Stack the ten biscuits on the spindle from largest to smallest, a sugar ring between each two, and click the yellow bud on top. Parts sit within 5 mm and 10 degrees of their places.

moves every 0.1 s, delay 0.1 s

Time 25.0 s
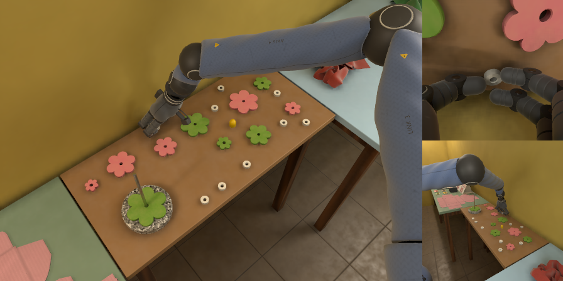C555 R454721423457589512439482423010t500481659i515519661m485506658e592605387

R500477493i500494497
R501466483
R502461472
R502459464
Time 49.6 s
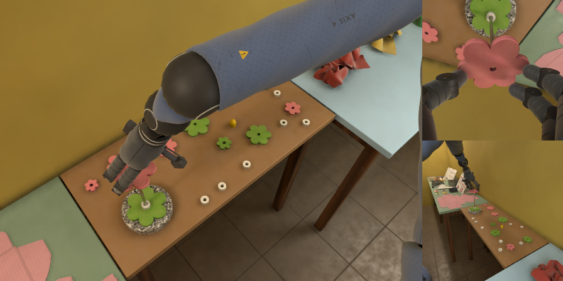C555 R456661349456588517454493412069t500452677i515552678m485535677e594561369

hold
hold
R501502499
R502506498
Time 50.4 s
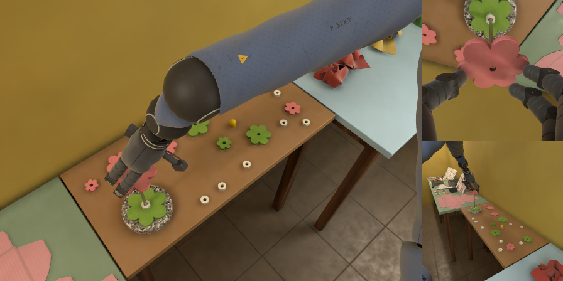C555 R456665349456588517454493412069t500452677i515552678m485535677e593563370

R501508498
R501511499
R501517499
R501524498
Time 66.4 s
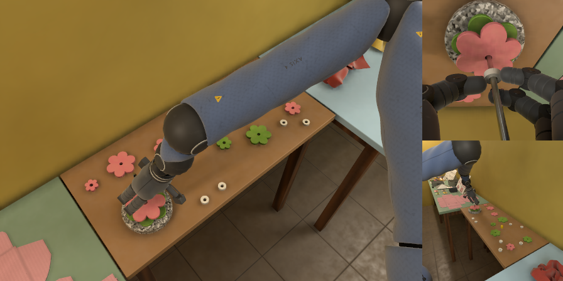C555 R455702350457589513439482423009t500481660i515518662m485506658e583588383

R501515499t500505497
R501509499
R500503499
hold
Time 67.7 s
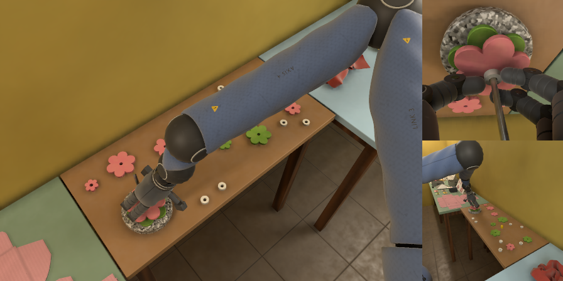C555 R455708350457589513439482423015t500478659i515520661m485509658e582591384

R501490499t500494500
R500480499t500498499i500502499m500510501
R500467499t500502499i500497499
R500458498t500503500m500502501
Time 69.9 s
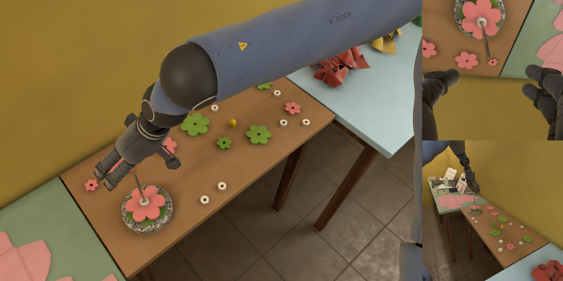C555 R455660350457589513439482423129t500421680i515573681m485573681e594566372

Ri500512498m500512498
hold
R501497499t500504500i500498499m500498499
R501488499t500512500i500489500m500489500
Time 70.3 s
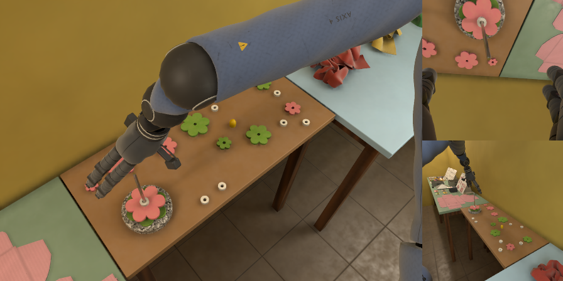C555 R455660350457589513439482423152t500408677i515589678m485590678e594566372

R501479501t500512500i500489500m500489500
R506477512500502500500t500511499i500490499m500490499
R512484525500504499500t500507499i500490499m500490499
R516502535501507499500t500506500i500489500m500489500
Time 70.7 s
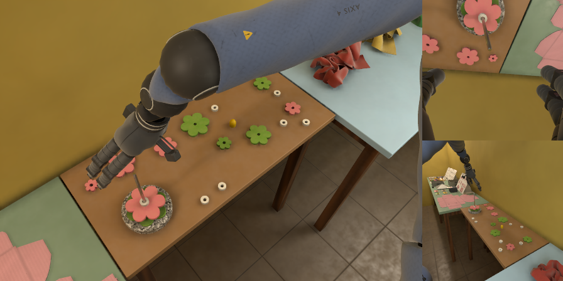C555 R457653354457589513438482424131t500423677i515575678m485576678e599565371

R517519540502510499500t500506500i500488500m500488500
R518528541503512499500t500507500i500488500m500488500e508516507
R517530539503513499500t500508500i500495500m500495500e506513506
R518530538503513499500t500508500i500495500m500495500
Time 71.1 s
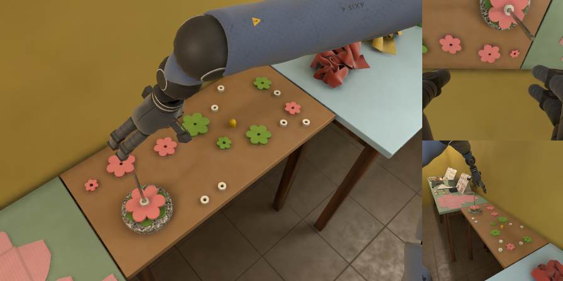C555 R464662371461590521427484433109t500430677i515561678m485562678e603571373

R518530538503513498500t500508500
R518532539503513498500t500498500
R517532539503513499500t500502500i500494500m500494500
R518532539503513499500t500503500i500499500m500499500
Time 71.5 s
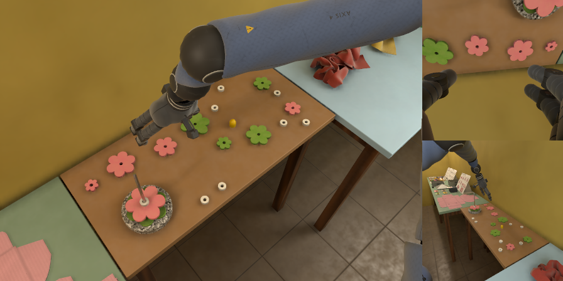C555 R471676389468590530416487448101t500436677i515559678m485559678e604577376

R518531538503512499500t500506500i500497500m500496500
R518531538503512498500t500503500i500502500m500502500
R517531539503513498500e491510506
R517531539503513499500
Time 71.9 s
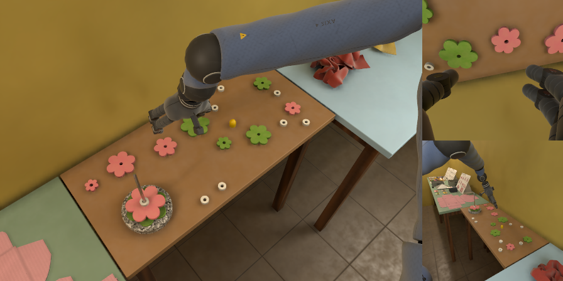C555 R479690406476589537407490464094t500440677i515556678m485556678e603581378

R517532538503512499500
R516534533503508499500
R513536527502505499500
R508529517502503500500
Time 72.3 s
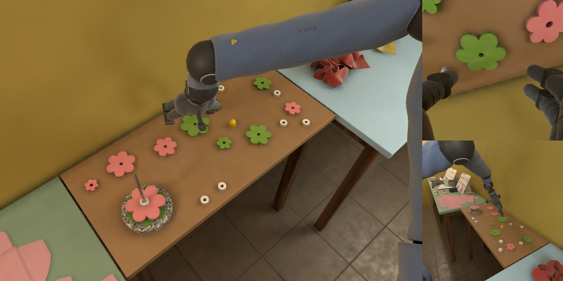C555 R485705422483589543403493477096t500440677i515558678m485558678e600588381

R504520507
R502509501
R502502499
hold
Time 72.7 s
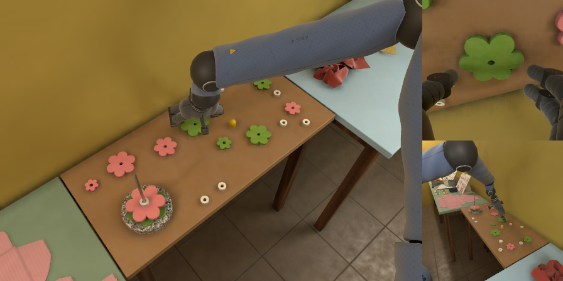C555 R487713426484588544403493479096t500440677i515558678m485558678e600591382

hold
R501504498t500504500i500496500m500496500
R502508497t500512500i500488500m500488500
R502506498i500488500m500488500
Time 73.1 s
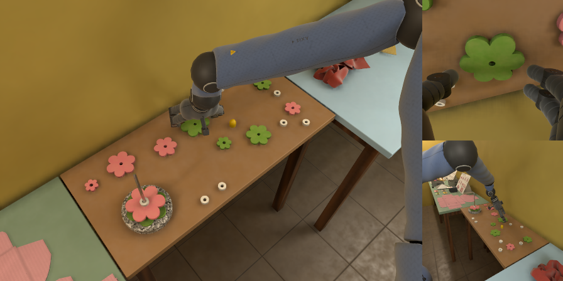C555 R487715425484588544402493479093t500442677i515556678m485556678e600592383

Rt500509500i500488500m500488500
Rt500511500i500488500m500488500
Rt500511500i500488500m500495500
R501500499t500510500i500489500m500495500
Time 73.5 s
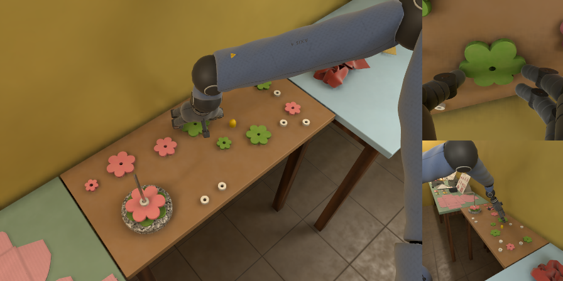C555 R487715425484588544403493479069t500453677i515547678m485542678e600592383

R501500499t500500499i500499500m500497500
Rt500504499i500496500
Rt500509498i500492499m500494499
R501499499t500513498i500490499m500492498
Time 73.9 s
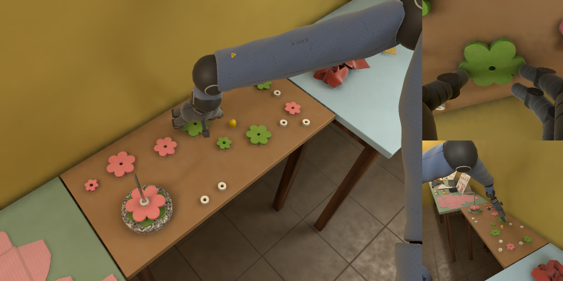C555 R487715425483588544403492479065t500454677i515547678m485538678e600591382

R501497499
R500489497
R498478495
R496466487500499500500i500487498
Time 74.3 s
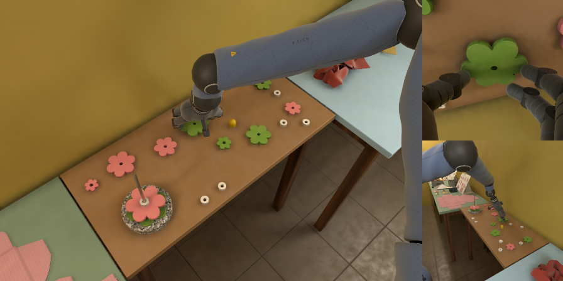C555 R487711424484588544403493479060t500457676i515549679m485531676e600590382

R493459479500498500500e501484494
R489458471500497500500
R487462466500495499500
R485464463500494500500
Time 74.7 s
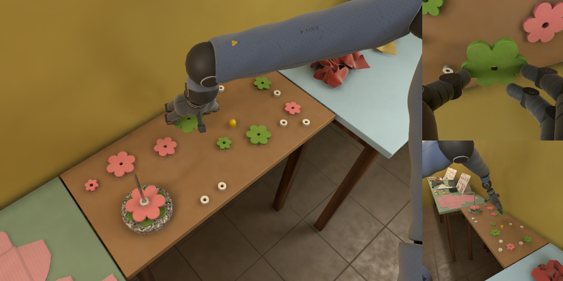C555 R483695413482588544404493474060t500457676i515549679m485531676e601582379

R485465462500494500500
R486465461499494500500e493487495
R485465461499494500500e491484494
R485465461499494499500e489482493
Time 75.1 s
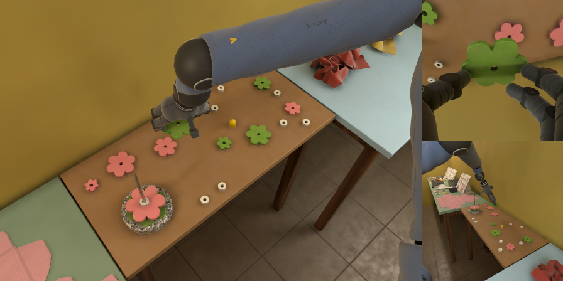C555 R476680397478588542406493465060t500458676i515549679m485531676e598575376

R485466462500494500500
R485466461500494500500
R485466461499494500500
R484470458499494500500
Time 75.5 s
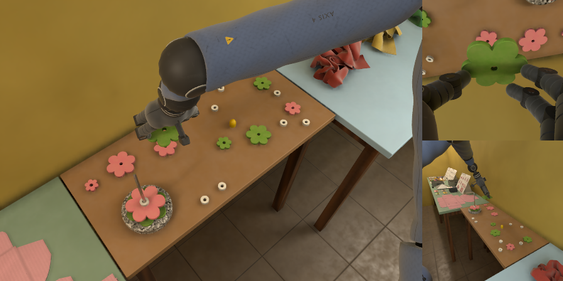C555 R469666381474588540410493457060t500458676i515549679m485531676e593565371

R483474457499494500500
R482479454499494500500
R482484453499494500500
R482492454499495500500
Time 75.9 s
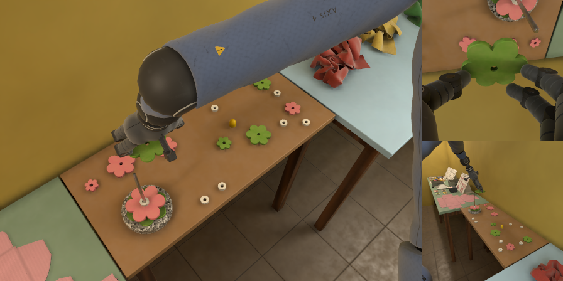C555 R461657362471588538414493450060t500458676i515549679m485531676e583553365

R484500458
R490508472
R496513487
R500509496
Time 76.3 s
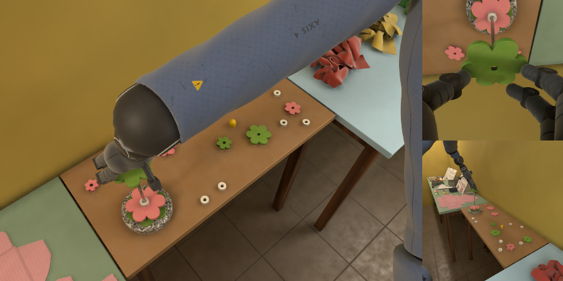C555 R456660349471588537415493448060t500458676i515549679m485531676e573548360

hold
hold
hold
hold
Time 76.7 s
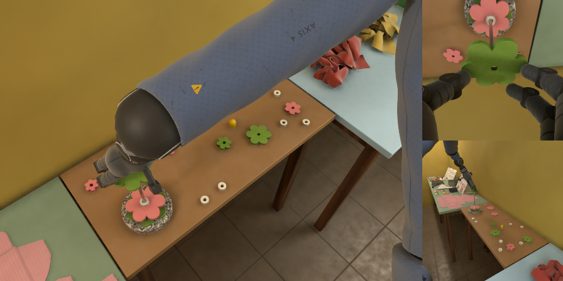C555 R456661349470588536415493448060t500458676i515549679m485531676e573549361

R500499499
hold
hold
hold
R502501499
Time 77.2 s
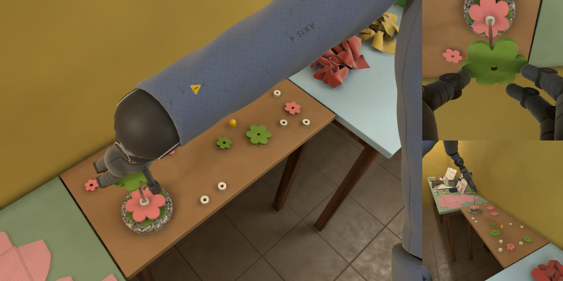C555 R456661349470588536415493448060t500458676i515549679m485531676e573549361

R503504500
R502506500
R502506499
R501506498
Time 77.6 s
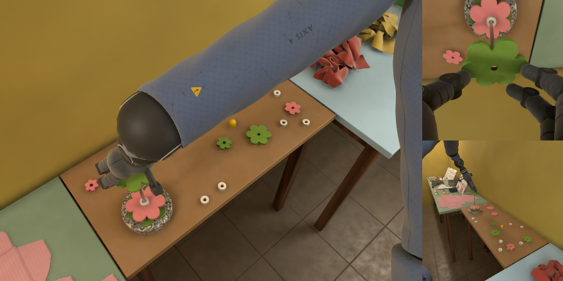C555 R457664350471588536415493448060t500458676i515549679m485531676e573550362

R501507498
R501510498
R501514499
R501522499
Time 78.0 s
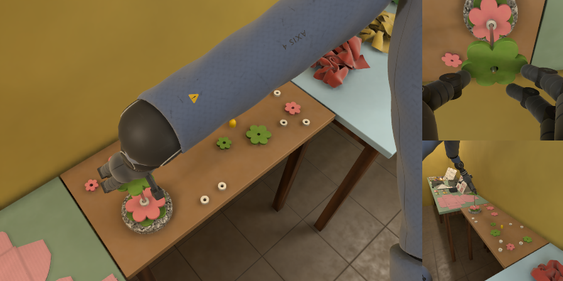C555 R456669350471588536415493448060t500458676i515549679m485531676e570552363

R501529499
R501535498
R501537498
R502537499
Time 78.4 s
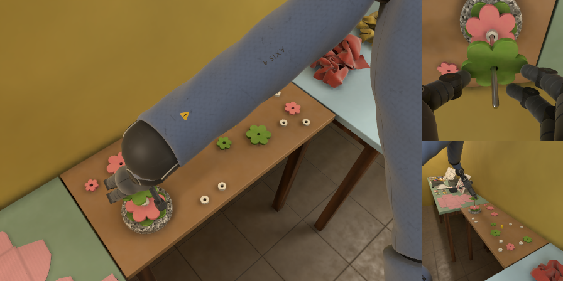C555 R456684350471588536415493448060t500458676i515549679m485531676e563558366

R502534499500499501500
R502527498
R501519498
R501512498
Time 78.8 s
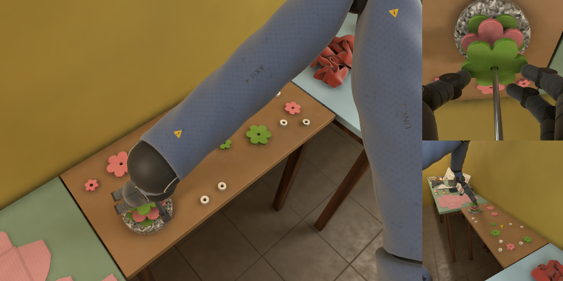C555 R457697350470588536415493448060t500458676i515549679m485531676e558563369

R501507499
R501503499
hold
hold
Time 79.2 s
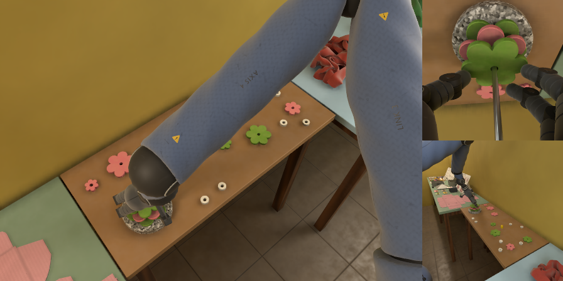C555 R457700350470588536415493448060t500458676i515549679m485531676e557565370

hold
Rt500508499i500488499m500502501
R501497499t500501499i500493499m500509501
Rt500494500i500499499m500516501
R501497498t500491500i500501499m500517501
R501497498t500491501i500502500
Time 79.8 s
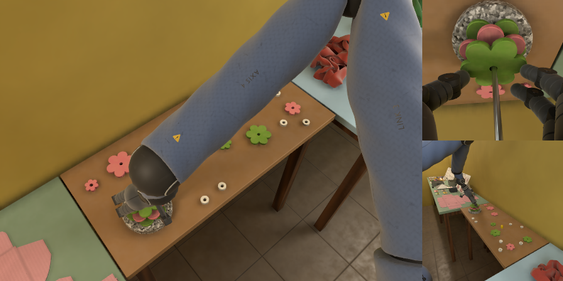C555 R457699349470588536415492448071t500453676i515548678m485544678e557565370

R501495499t500495500
R501488499
R500479499
R500467499e514486494
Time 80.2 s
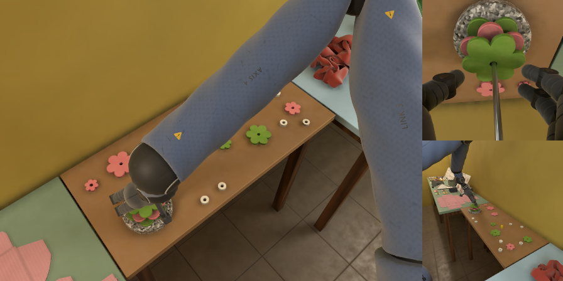C555 R457695350470588536415492448079t500448676i515550678m485549678e560563369

R500457499e519482492
R501451499e521483491
R501450499e521484490
R500452499e519485490
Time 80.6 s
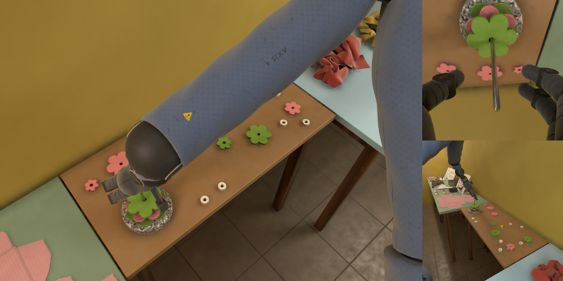C555 R457675349469588536415492447079t500448676i515550678m485550678e569554365

R500457499e516487491
R500467500e511491494
R500478499e506496497
R500488499
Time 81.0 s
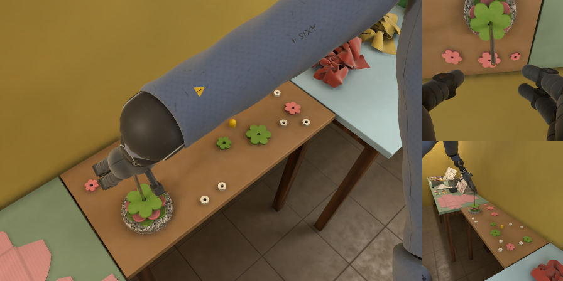C555 R456661349470588536415492447079t500448676i515550678m485550678e574549361

hold
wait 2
Rt500498501i500502501m500502501
Rt500488504i500512503m500512503
Rt500474504i500520503m500521503
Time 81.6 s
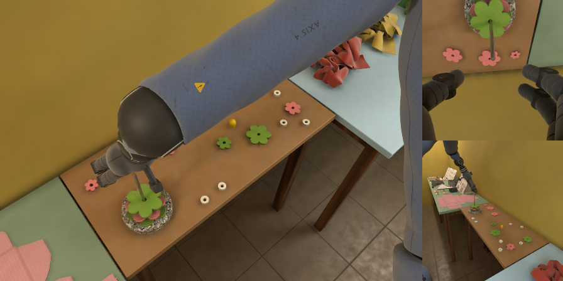C555 R456661350470588536415492448082t500447677i515551679m485551678e575548361

Rt500470501i500533500m500533500
Rt500475498i500530497m500530497
Rt500485497m500520497
Rt500489497m500509498
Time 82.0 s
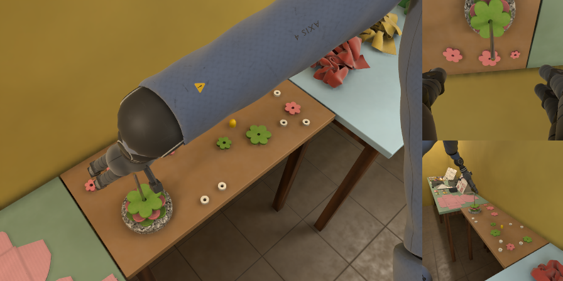C555 R456661350470588536415492448148t500415679i515585679m485585679e575548361

Rt500493498
Rt500497499
R501493500t500509500i500492500m500491500
R502484501t500513500i500488500m500488500
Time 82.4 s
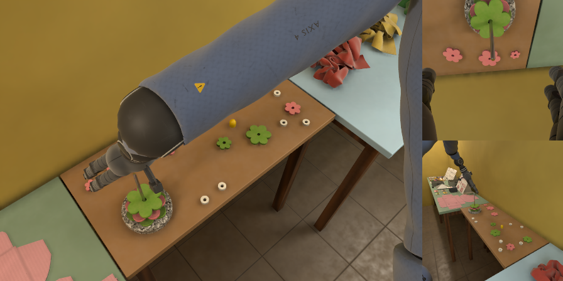C555 R456660350470588536415492448152t500408677i515590678m485590678e575548361

R507484509t500511500i500488500m500489500
R514494524500499500500t500509499i500489499m500490499
R519506536499497500500t500507500i500489500m500489500
R521516541499496500500t500507500i500489500m500489500e539544528
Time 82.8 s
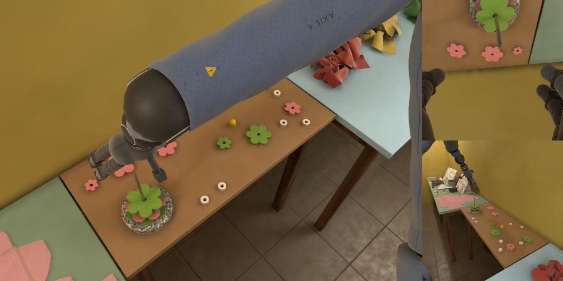C555 R460657357469588535416492446130t500422677i515574678m485575678e586555366

R520521540499496501500t500506500i500488500m500488500e538530516
R520523539499496501500t500507500i500488500m500488500e537517506
R521522538499495501500t500507500i500488500m500489500e537519505
R521523539499495501500t500508500i500488500m500488500
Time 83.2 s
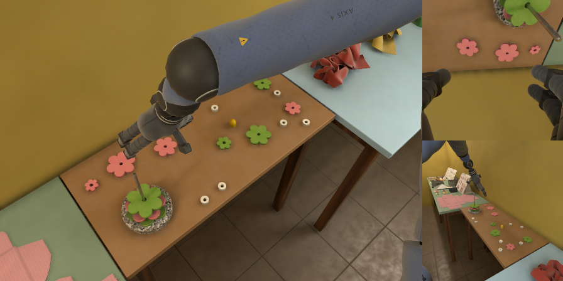C555 R469667375466589530420490441108t500431677i515560678m485561678e603566370

R521524540499495501500t500508500i500488500m500488500
R521524539499496500500t500509500i500488495m500488497
R521524539499496500500t500509500i500488490m500488491
R520523539499495501500t500510499i500487483m500488485e522509498
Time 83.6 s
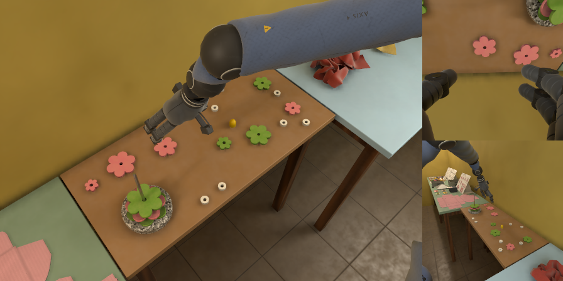C555 R477678392463590525425487435083t500440677i515545676m485547677e616576372

R520523539499495501500t500509500i500489486m500488485
R521522538499496501500t500511495i500489491m500489490
R521523539499496501500t500512489i500490497m500490495
R521523540499495501500t500512485i500494499m500492498
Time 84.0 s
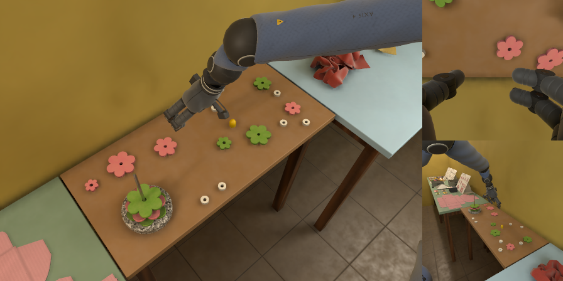C555 R486689409461590520430485430056t500453675i515531660m485532661e623578371

R520523539499495501500t500512486i500495500m500495500
R520523539500495501500t500510491m500497500
R520523538500496501500t500508496
R520524538499496501500t500506499
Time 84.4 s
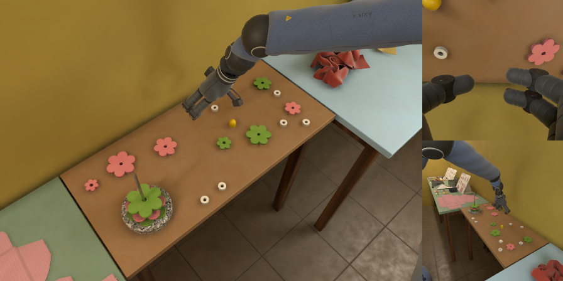C555 R494700427458590515436483425035t500468659i515525660m485525660e625582372

R518526535499497501500t500505500
R516529530500498501500
R512526521
R506520510501500500500
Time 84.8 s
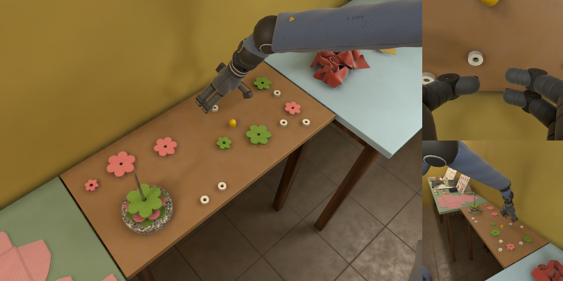C555 R501713442457589512440481422029t500473658i515525660m485525660e623587375

R503512503
hold
hold
R500498498
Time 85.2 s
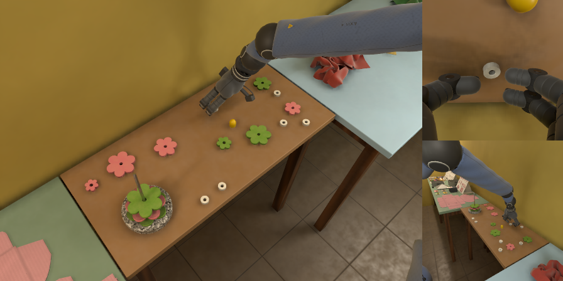C555 R502718443457589512440481422029t500473658i515525660m485525660e622589376

hold
R500502499t500504500i500495500m500495500
R501508499
R501509499i500495500m500495500
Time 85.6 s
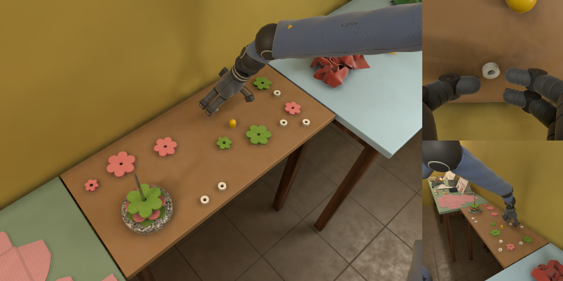C555 R502719443457589513440482422025t500475658i515523660m485523660e622590377

R500504499t500503500i500495500m500495500
Rt500503500i500495500m500495500
Ri500495500m500495500
Rt500504500i500495500m500495500
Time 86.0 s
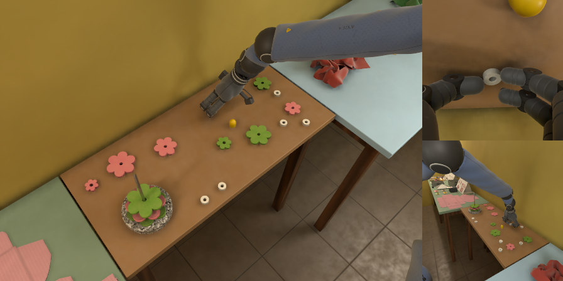C555 R502721443457589513440482422016t500479659i515518660m485517660e621590377

Rt500499500i500501500m500495500
Rm500495500
Rm500495500
Rm500495500
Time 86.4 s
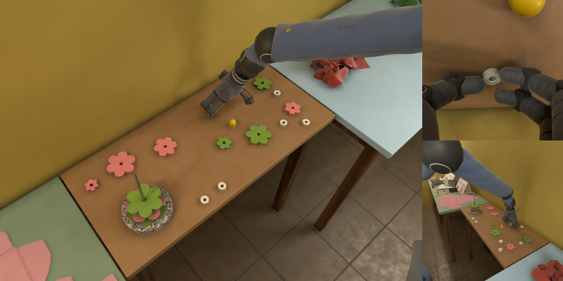C555 R502721443457589512440482423014t500478658i515518660m485511660e621591377

R501499499t500502500i500499500m500500499
Rt500505499i500497500m500499499
Ri500497499
R501498499
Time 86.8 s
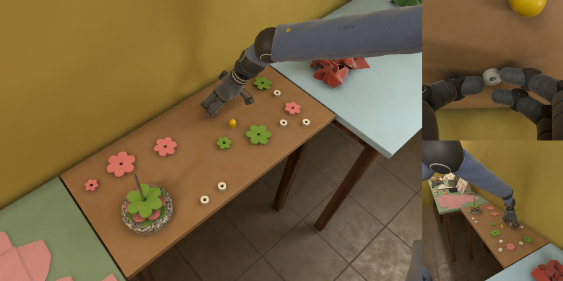C555 R502721443457589512440482423011t500480659i515518660m485509659e621590377

Rt500505498i500495498m500498499
R500493497
R499483494t500505498i500494498m500498499
R494472487t500504498
R488465475i500494498
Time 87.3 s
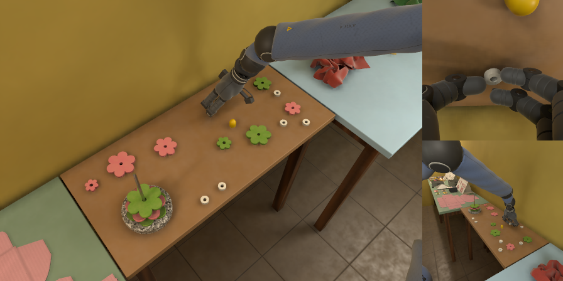C555 R502717442457589513440482423010t500481659i515519661m485507658e623588375

R484465465
R481468460
R479471457t500505498i500493497
R479472456m500499500
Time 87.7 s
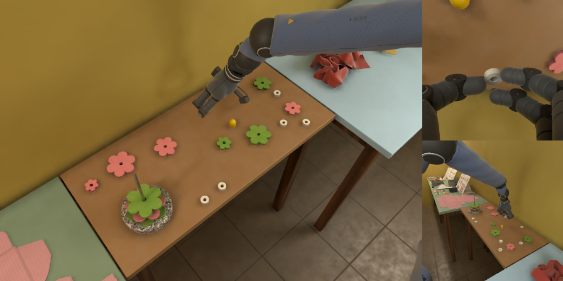C555 R494703427457589513439482423010t500481659i515519661m485507658e625582373

R479472456t500506497i500492497
R479471456t500507496i500491496m500498499
R478471455
R478472455
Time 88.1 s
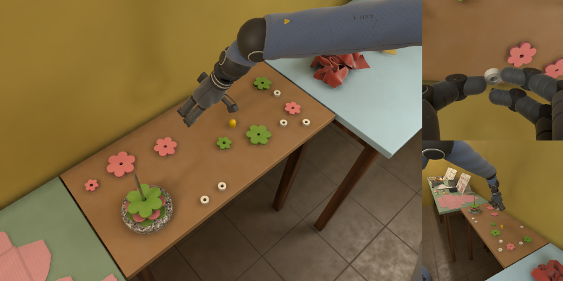C555 R485691408457589513439482423009t500481659i515519661m485506658e624580372

R479472456t500508496i500489495m500498499
R479472456e487497503
R479472456
R479471456
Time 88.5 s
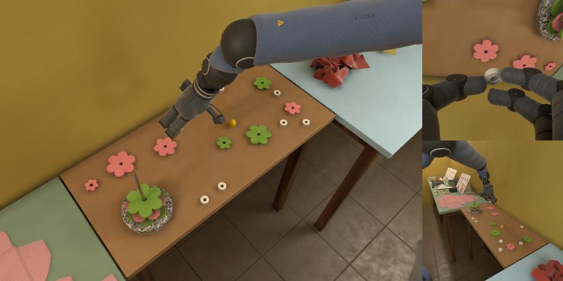C555 R475679390457589513439482423008t500481659i515519661m485504657e618578373

R479471456
R479472456
R478473455e474489501
R478473455
